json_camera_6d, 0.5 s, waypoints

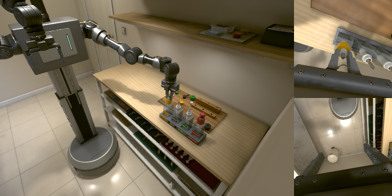R -479 -170 742, 2 79 61, 75 -42 51, 110. L 151 -6 1027, 2 79 61, 75 39 -54, 22. Base. Camera 819, -2 -79 -61
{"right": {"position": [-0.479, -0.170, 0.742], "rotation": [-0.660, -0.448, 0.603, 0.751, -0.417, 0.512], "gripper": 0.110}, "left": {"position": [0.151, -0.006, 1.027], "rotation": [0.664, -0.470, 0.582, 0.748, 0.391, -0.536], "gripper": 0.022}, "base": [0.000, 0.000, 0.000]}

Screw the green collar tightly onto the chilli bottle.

{"right": {"position": [-0.479, -0.170, 0.742], "rotation": [-0.660, -0.449, 0.603, 0.751, -0.416, 0.512], "gripper": 0.110}, "left": {"position": [0.151, -0.006, 1.027], "rotation": [0.663, -0.470, 0.583, 0.748, 0.392, -0.535], "gripper": 0.035}, "base": [0.000, 0.000, 0.000]}
